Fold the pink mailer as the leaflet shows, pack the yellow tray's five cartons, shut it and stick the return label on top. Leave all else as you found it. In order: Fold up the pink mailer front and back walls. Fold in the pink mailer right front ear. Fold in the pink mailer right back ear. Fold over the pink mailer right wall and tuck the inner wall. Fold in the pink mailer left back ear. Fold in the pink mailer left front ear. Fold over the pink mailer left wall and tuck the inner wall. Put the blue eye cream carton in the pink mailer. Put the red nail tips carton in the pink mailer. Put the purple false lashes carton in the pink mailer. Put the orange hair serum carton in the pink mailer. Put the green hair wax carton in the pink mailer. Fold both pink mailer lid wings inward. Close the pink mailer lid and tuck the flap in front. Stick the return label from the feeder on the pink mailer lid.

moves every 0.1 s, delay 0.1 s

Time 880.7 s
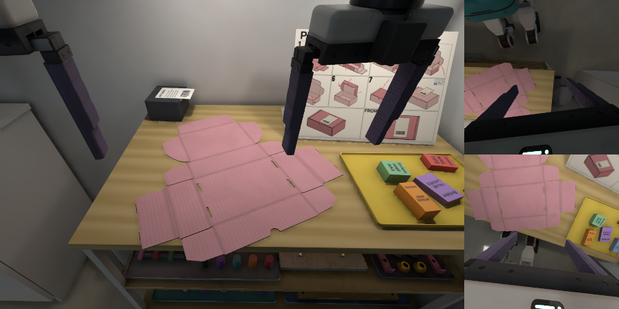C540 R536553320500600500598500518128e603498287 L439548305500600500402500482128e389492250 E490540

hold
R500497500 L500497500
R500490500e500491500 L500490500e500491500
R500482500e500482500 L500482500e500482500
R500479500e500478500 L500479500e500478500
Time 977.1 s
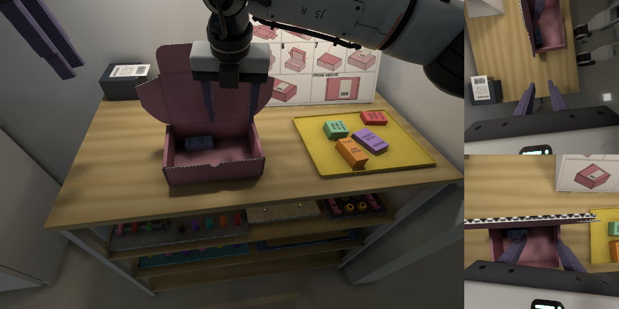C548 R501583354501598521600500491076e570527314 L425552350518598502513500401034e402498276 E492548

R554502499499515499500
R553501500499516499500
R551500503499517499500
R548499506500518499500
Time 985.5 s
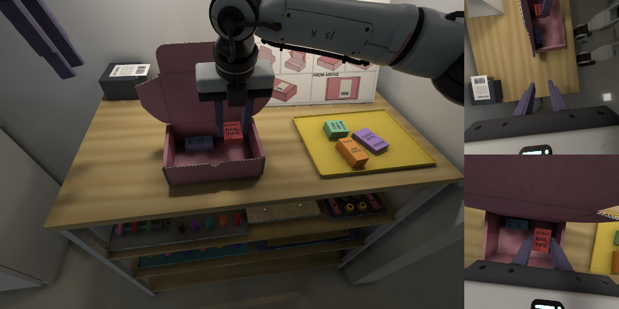C548 R498591349498598520599500512042e572530314 L425551350517598502513500401034e403498275 E492548

R500524500
R501523500
R500521500
R500513500
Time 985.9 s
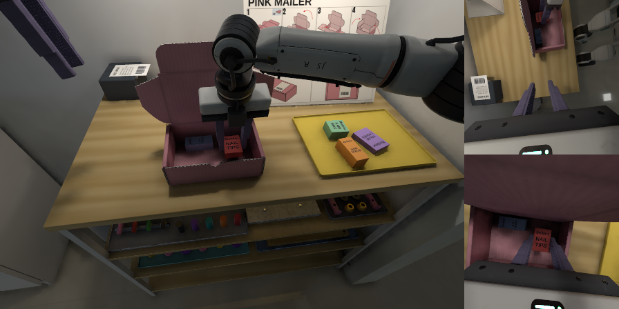C548 R499602349498598520599500513042e572536314 L425551350518598502513500401034e402498275 E492548

hold
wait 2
R500500500500500500510
R500500500500500500508
hold
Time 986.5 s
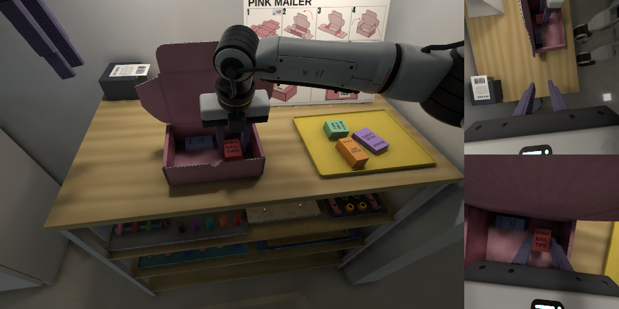C548 R499604349497598520599500513042e572537314 L425551350518598502513500401034e402498275 E492548

hold
R500496500
R500479500
R500460500
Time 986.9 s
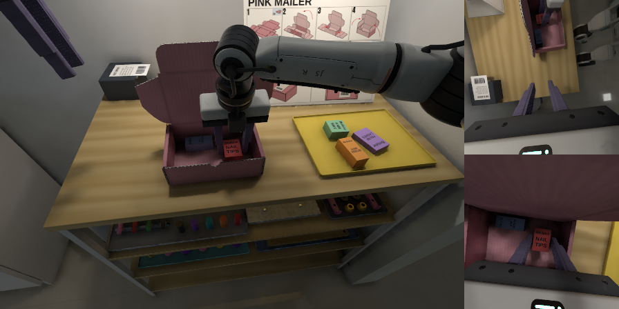C548 R499603349497598520599500513050e572537314 L425551350518598502513500401034e402498275 E492548

R501455500500501500500
R503461500500502500500
R509474501500504500500
R516487502500507500500
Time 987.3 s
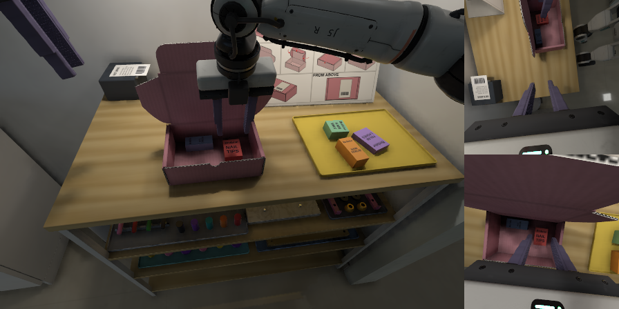C548 R499586349497598521599500512050e572529313 L425551350518598502513500401034e403498276 E492548

R528496503500511500500
R538501504500516500500
R543502504500518500500
R545502504500519499500
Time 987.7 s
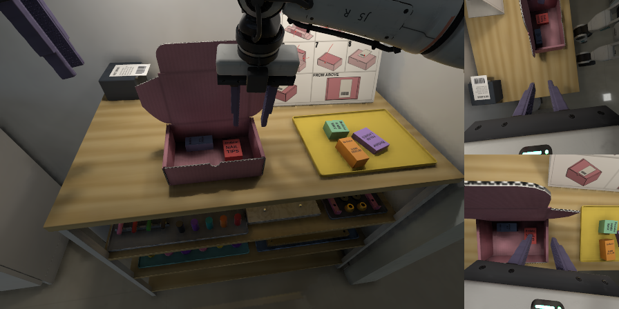C548 R513583351501598521600501491050e584528310 L425551350518598502513500401034e402498275 E492548

R545501504500519499500
R545501505499519500500
R546500505499519500500
R546499506500519500500e525498486
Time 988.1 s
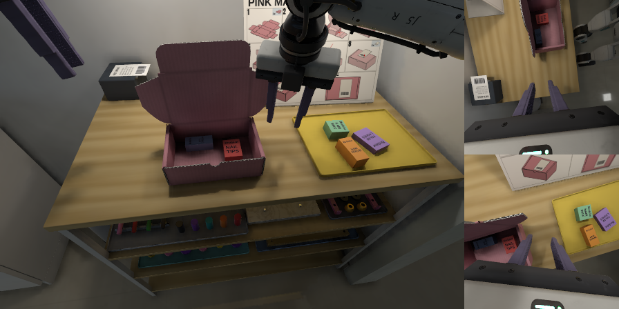C548 R531583352507598520594500467050e593528307 L425551350518598502513500401034e402498275 E492548

R546498506500519499500
R547497507500519499500
R547497507500519499500
R547497507500518500500
